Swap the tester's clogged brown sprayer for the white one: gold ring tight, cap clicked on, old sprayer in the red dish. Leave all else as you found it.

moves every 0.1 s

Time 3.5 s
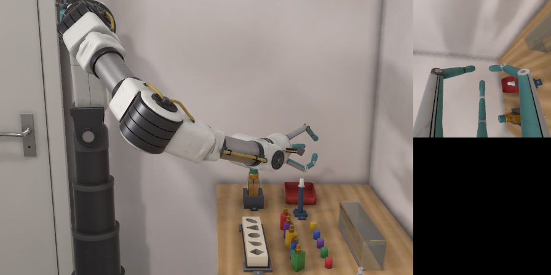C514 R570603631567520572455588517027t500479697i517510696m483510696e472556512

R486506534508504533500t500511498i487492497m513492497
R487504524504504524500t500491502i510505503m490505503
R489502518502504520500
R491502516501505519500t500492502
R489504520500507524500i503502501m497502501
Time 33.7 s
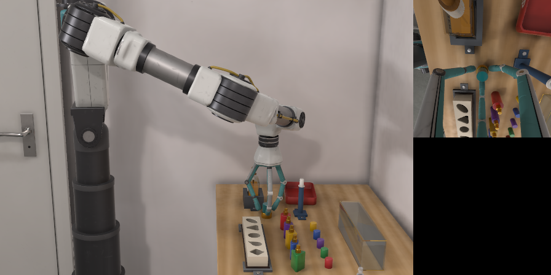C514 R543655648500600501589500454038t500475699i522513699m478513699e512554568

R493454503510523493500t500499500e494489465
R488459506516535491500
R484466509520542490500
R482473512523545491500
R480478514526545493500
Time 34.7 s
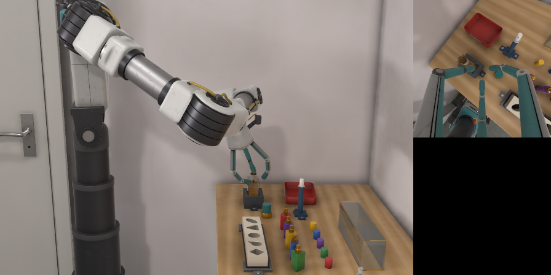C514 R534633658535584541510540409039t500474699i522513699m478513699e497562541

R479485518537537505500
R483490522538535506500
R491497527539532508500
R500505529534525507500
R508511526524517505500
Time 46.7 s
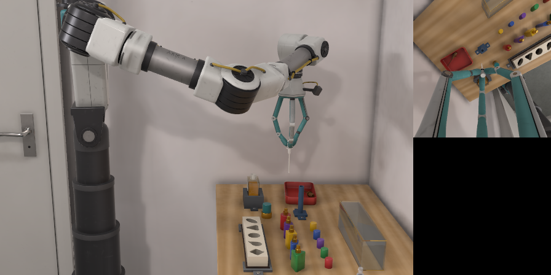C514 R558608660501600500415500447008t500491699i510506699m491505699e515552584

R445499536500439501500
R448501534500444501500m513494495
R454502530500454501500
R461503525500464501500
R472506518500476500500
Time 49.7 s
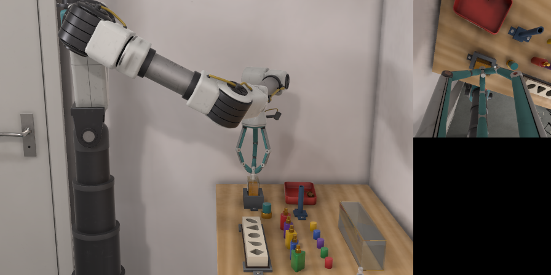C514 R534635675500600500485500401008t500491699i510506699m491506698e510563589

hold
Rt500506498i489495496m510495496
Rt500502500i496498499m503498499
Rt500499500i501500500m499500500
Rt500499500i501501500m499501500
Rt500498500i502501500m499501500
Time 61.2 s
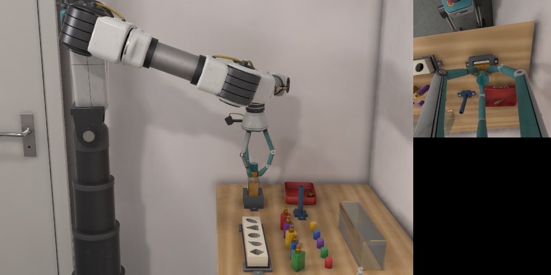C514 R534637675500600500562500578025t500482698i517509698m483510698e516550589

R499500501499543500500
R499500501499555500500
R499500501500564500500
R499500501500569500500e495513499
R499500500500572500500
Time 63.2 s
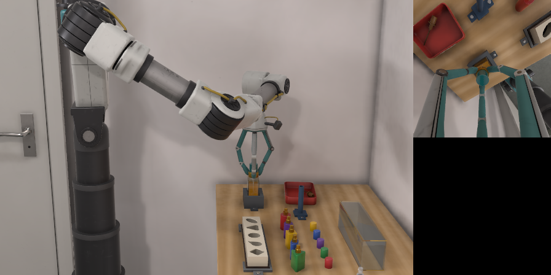C514 R534638675500600500406500466025t500482698i517509698m483509698e505571591

R498500501500573500500e493510504
R498500501500573500500
R499500501500573500500e499502501
R499500501500573500500e501499500
R499500501500572500500e501498500
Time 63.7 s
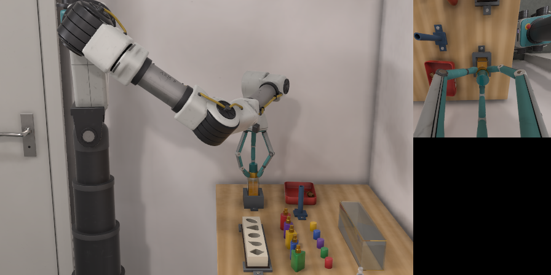C514 R534638675500600500420500560025t500482698i517509699m483510698e503574591

R499500501500567500500
R499500501500560500500
R498500502500548500500
R498500502500536500500
R498500502500522500500
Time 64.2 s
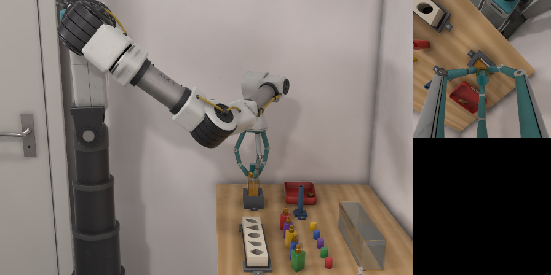C514 R534638675500600500484500599025t500482698i517509698m483509698e501577592

hold
R499500502500505500500
hold
hold
hold
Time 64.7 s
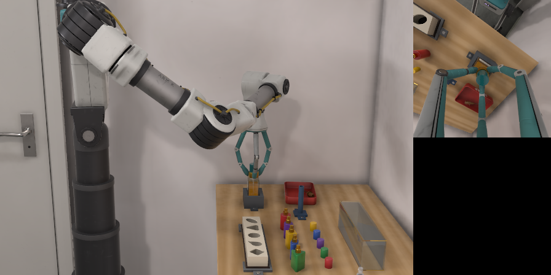C514 R534638675500600500495500600025t500482698i517509698m483509698e500577593

R498500502500498500500t500511497i484491494m515490494
R498500502500496500500t500504499i494497498m505497498
R498500502500489500500t500499500i501500500m500501500
R499500501500480500500t500499500i501501500m499501500
R499500501500466500500t500499500i502501500m499501500
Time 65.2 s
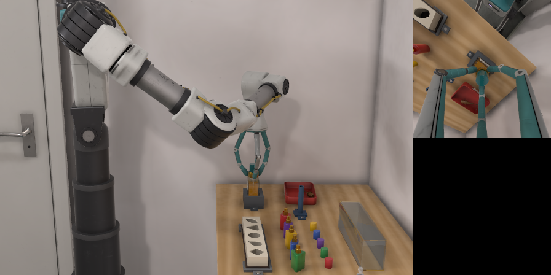C514 R534638675500600500482500598030t500480699i518510699m481510699e501577593

R499499501500454500500t500498500i502501500m499501500
R499498501500442500500t500497500i503501500m498502500
R499498501500434500500i502501500
R500499501500429500500t500498500
R499499500500426500500t500498500i501501500
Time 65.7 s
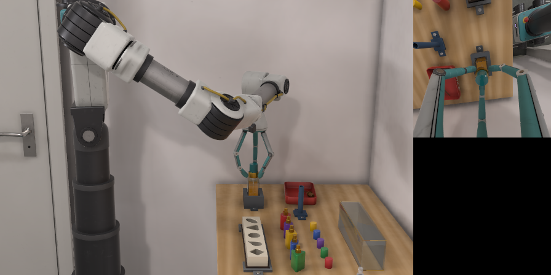C514 R534638675500600500416500554036t500476699i521512699m479512699e505571591

R499499500500425500500i501501501m499501501
R499498501500425500500t500498501e510485496
R499499501500425500500
R499499501500425500500
R499499500500425500500
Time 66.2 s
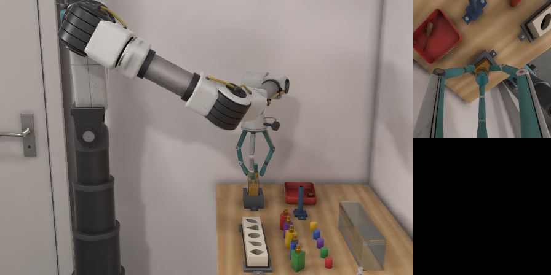C514 R534638675500600500410500457039t500474700i522513700m477513700e510564589

R499499500500425500500
R499499500500424500500
R499499501500424500500
R499498501500424500500
R498499501500425500500
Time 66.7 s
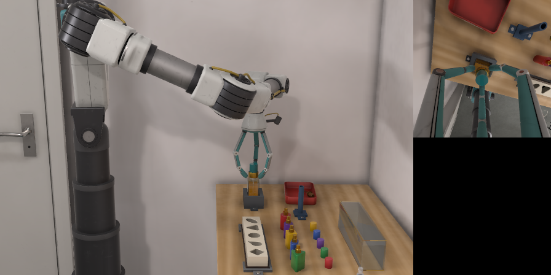C514 R534638675500600500490500400039t500474700i522513700m477513700e513558589

R499499501500425500500e504490499
R499499501500425500500
R499499501500425500500
R499499501500424500500
R499499500500424500500
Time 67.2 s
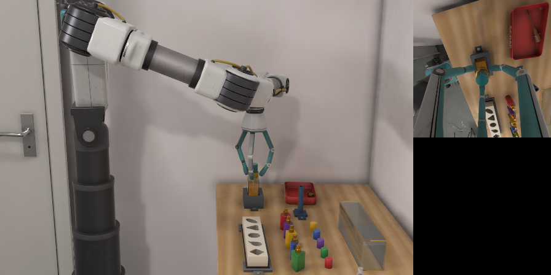C514 R534638675500600500580500440039t500474700i522513700m477513700e515553589

R499498500500424500500
R499499500500425500500
R499499501500426500500
R499499501499431500500
R499499501499439500500
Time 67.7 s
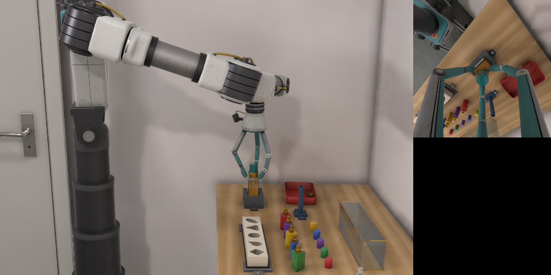C514 R534638675500600500594500534039t500474700i522513700m477513700e516548589

R499499501500451500500
R499499501500463500500
R499499501500477500500
hold
R499499501500495500500
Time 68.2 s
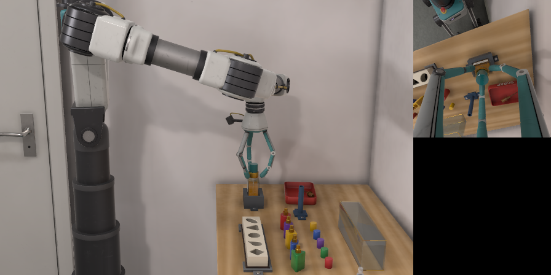C514 R534638675500600500573500568039t500474700i522513700m477513700e517546589

hold
hold
hold
R498499501500501500500t500504500i497499500m503499500
Rt500506500i495498500m505497500
R499499501500502500500t500506500i495497500
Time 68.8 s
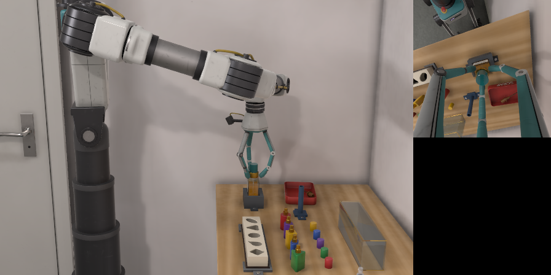C514 R534638675500600500573500569033t500477700i520512700m480512700e517546589

R499499501500503500500t500503499i497498499m503498499
R499499501500510500500t500508497i490494496m510494496
R499499501500518500500t500515495i482490493m518490493
R499499501500530500500t500517494i478488492m521488492
R499498501500541500500t500517495i478488492m520487492e497509498
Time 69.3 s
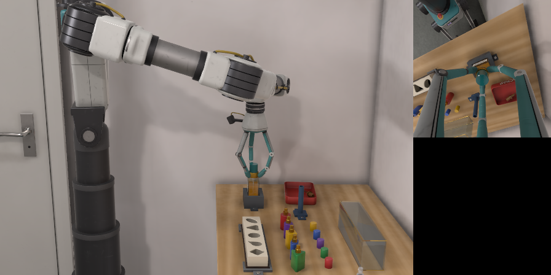C514 R534638675500600500583500556026t500481699i517509699m484511699e517547589

R499498501499553500500
R498499501499562500500t500516495i477489491m520486492
R499499501499568500500
R499499501500570499500
R499499500500571499500
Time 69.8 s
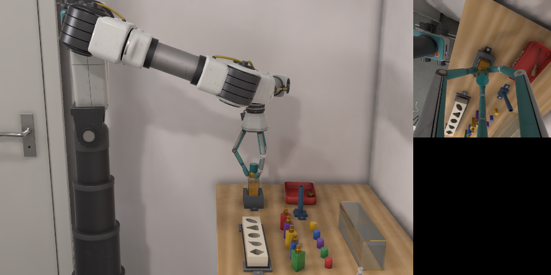C514 R534638675500600500598500478026t500481698i517510699m484510699e516551589

R499499500500572500500
R499498500500572500500
R499499501500572500500
R499498501500571500500e494514500
R498499501500571500500
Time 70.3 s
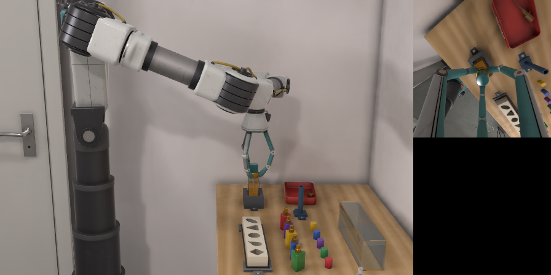C514 R534638675500600500537500407026t500481698i517510699m484510699e514555589

R498499501500572500500
R498499501499572500500
R498499501499572500500i477489491m519485492
R499498501499571500500
R499499500500571500500
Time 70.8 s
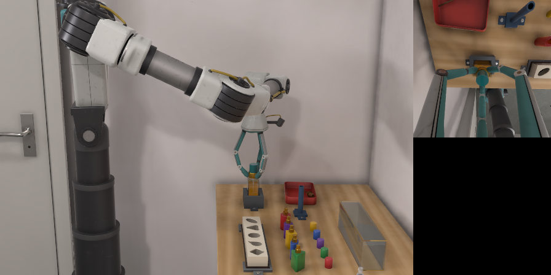C514 R534638675500600500444500417026t500481698i517510699m483510699e512560589

R499499500500572500500
R499499500500572500500e491517502
R498499501499572500500
R498499501499571500500
R498498501499571500500
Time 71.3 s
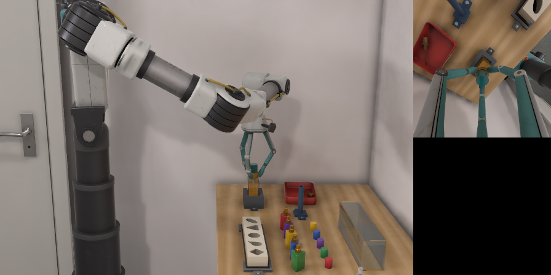C514 R534638675499600500400499499026t500481698i516510699m483510699e508566589

R499499501499571499500
R499499501500572499500
R499499501500572500500e488519505
R499498501500571500500i478489492m521487492
R499499501500565500500
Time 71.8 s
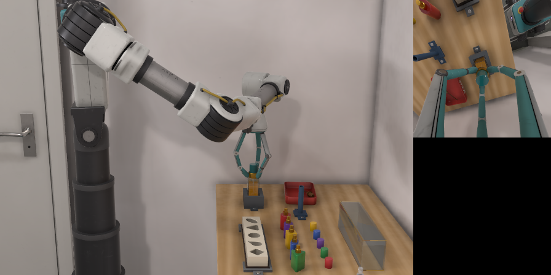C514 R534638675500600500442500582026t500481698i516510699m483510699e504573591

R499499501499558500500
R498499500499547500500
R498499501500535500500
R498498501500522500500
hold
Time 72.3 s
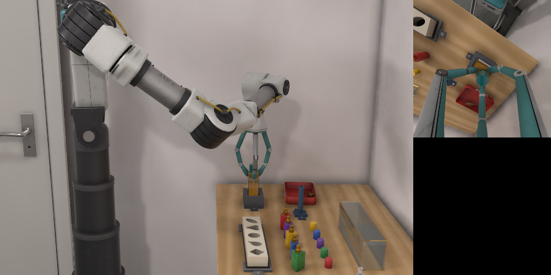C514 R534638675500600500500500600026t500481698i516510699m483510699e501577593

R499499501
hold
hold
hold
Rt500508498i489494497m511493497
R499498501500497500500t500499500i500500501m500500501
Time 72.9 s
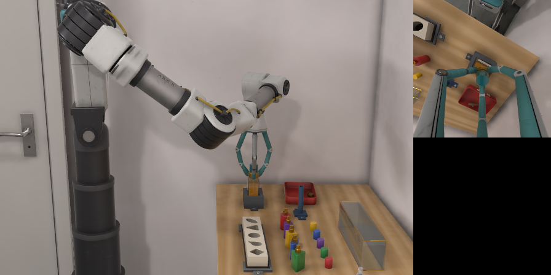C514 R534638675500600500504500600026t500481699i517510699m483510699e500577593

R499498501500490500500i501500500m499500500
R499499501500480500500t500499500i501501500m499501500
R499499501500467499500t500499500i501501499m499501499
R499499500500455499500t500498500i502501500m499502500
R499499500500442500500t500497500i503501500m498502500
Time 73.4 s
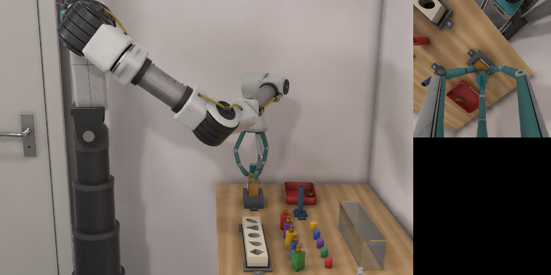C514 R534638675500600500467500594033t500478699i519512699m480512699e502575592

R499499500500433500500m498501500
R499499500500428500500t500498500i502501500m498501500e511484495
R499499501500426500500t500498500i502501500
R499499501500424500500
R499499501500424500500m499500500
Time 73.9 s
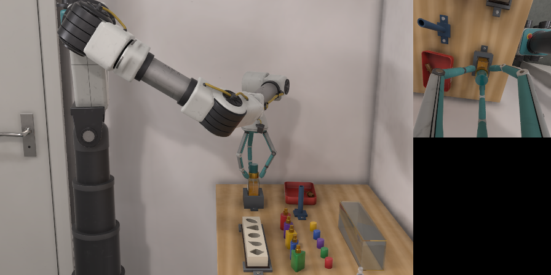C514 R534638675500600500403500525039t500474699i522513699m478513699e507568590

R499499500500424500500
R499499500500424500500
R499499500500424500500
R499499501500424500500
R499499501500424500500
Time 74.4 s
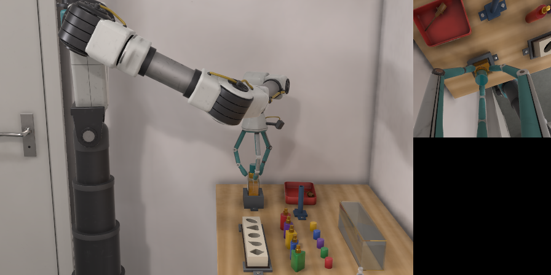C514 R534638675500600500429500430039t500474699i522513699m477513699e511561589

R499499501500423500500e506488499
R499499501500423500500
R498499501500423500500
R499499500500424500500
R499499501500424500500
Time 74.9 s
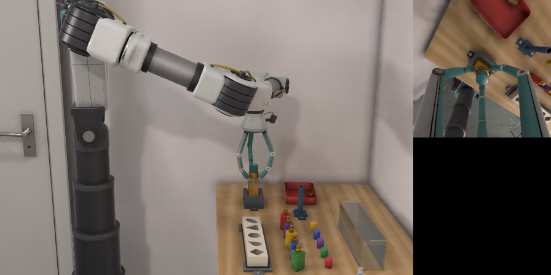C514 R534638675500600500525500403039t500474699i522513699m477513699e514556589

R499499501500424500500
R499499501500424500500
R499499501500424500500
R499499500500424500500
R499499500500423501500
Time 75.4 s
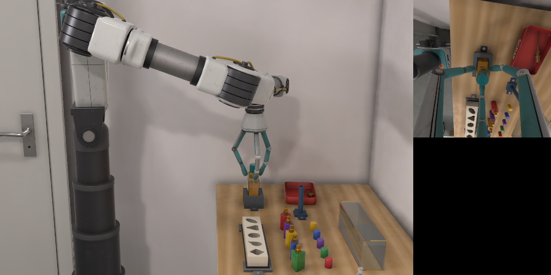C514 R534638675500600500596500471039t500474699i522513699m477513699e516551589

R499499500500424500500
R499499501500430500500
R499499501500438500500e501497501
R499498501500450500500
R499499501500463500500
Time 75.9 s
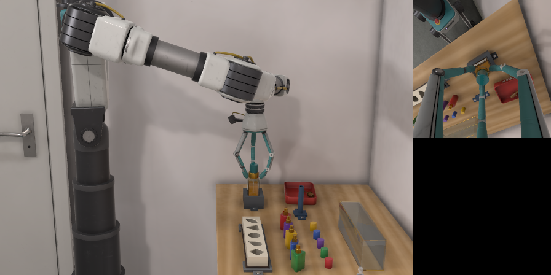C514 R534638675500600500584500554039t500474699i522513699m477513699e517548589

R499499501500477500500
hold
hold
hold
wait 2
Rt500504500i496498500m504498500
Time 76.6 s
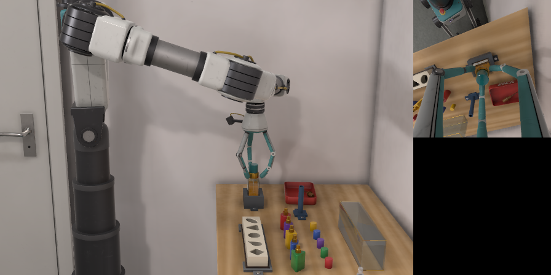C514 R534638675500600500575500566039t500474699i522513699m477513699e517547589

R498499501500501500500
Ri496498500m504498500
R498499501500503500500t500499500i500499500m501500500
R499499500500510500500t500504499i494496498m506497498
R499499500499519500500t500510497i487492495m514492495
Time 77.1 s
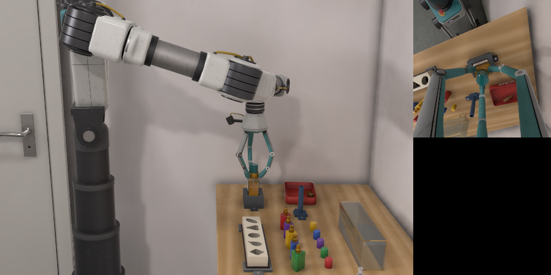C514 R534638675500600501577500563031t500478699i519511699m481511699e517547589

R499500500499532500500t500516495i479488492m521487492
R499499501500544500500t500515495i479488492m521487492
R499499501500557500500i478489492
R498499501500566500500
R499499501500572500500i478490492
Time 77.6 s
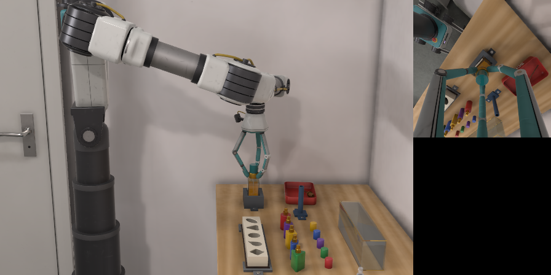C514 R534638675500600500600500508026t500481698i518509698m484510698e516549589

R498499501500575500500
R499499501500576500500
R499499501500576500500
R499499501499576500500
R499499501499576500500e494515500
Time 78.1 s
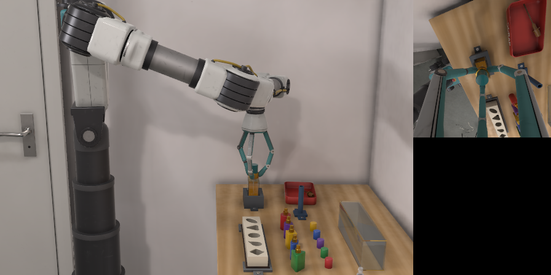C514 R534638675500600500559501419026t500481698i518509698m484510698e515553589

R499499501499576500500
R499499501500576500500
R499499501500576499500i478491492m519486492
R499499501500576499500
R498499501499577500500
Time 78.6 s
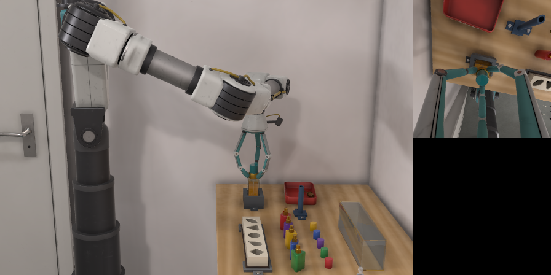C514 R534638675500600500462500408026t500481698i517509698m484510698e512559589

R498499501499577500500
R499499501500576500500e491517502
R499499501500576500500
R499499501500576500500
R498499501500576500500
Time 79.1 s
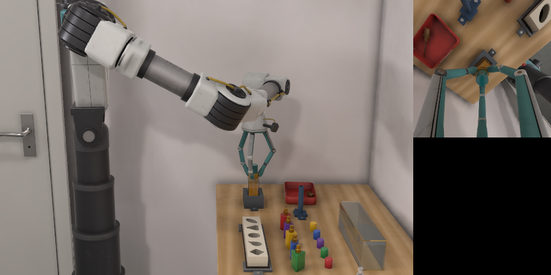C514 R534638675500600500401500486026t500481698i517509698m483510699e509565589

R498499501499576500500
R498499501499576500500
R499499501499576500500
R499499501500575500500e486520505
R499499501500570500500
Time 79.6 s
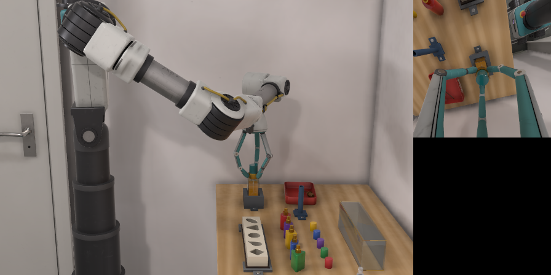C514 R534638675500600500437500577026t500481698i517509698m483510699e505572591

R498499500500562500500
R499499500499550500500
R499499500499538500500
R499499501499524500500i477492492
hold
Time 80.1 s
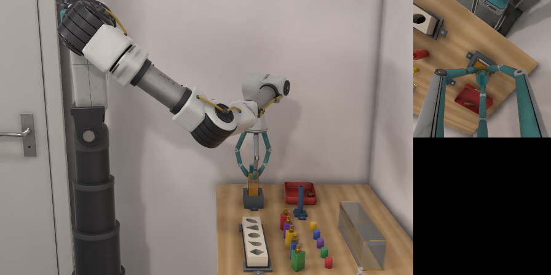C514 R534639675499600500498500600026t500481698i518508698m485512698e501577593

Ri476494492m517484492
hold
Ri475495492m516483492
hold
Rt500510497i482495494m513487494
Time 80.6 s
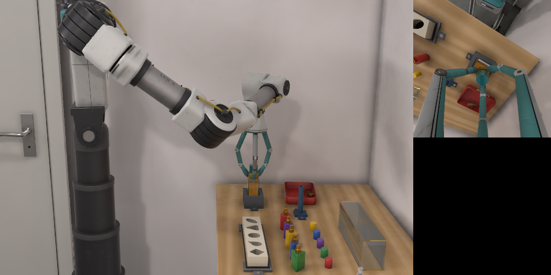C514 R534639675499600500502500600026t500481698i518508698m485512698e501577593

Rt500503499i494499498m504496498
Rt500499500i501500500m500501500
Rt500499500i501501500m499501500
Rt500498500i501501500m499500500
Rt500498500i502502500m498500500
Rt500494500i505504500m494502500
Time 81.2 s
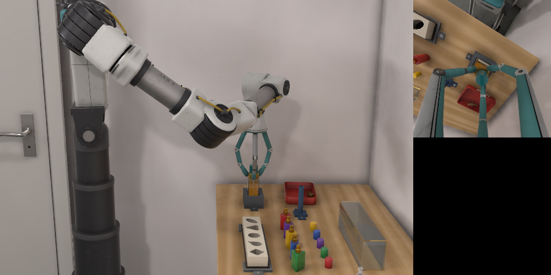C514 R534639675499600500502500600032t500478698i521509699m482513699e501577593

Rt500488501i510507501m488505501
Rt500488502i509507501m488505501
Rt500492501
Ri503503500
Rt500499500
R499498500m499500500
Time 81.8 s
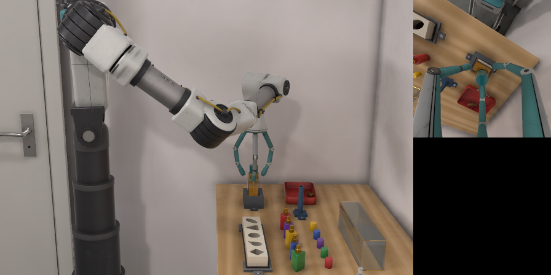C514 R534639675499600500502500600059t500464699i531518699m469519700e501577593

R499493500
R499485501500500499500
R498473501501500498500
R498463501503500496500
R496460499508500490500
